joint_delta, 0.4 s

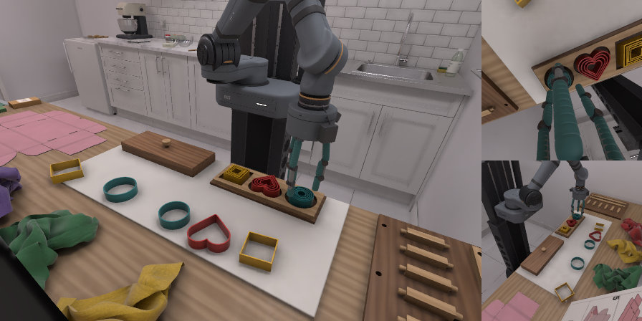R joints 8 -74 37 106 -11 43 34, 364 318 72, 0 1 -100, 35 -94 -1, 66. Torso joints 744. Camera 901 440 437, -76 -41 -50, -49 87 4

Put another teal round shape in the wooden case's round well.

R574560480515500509363513
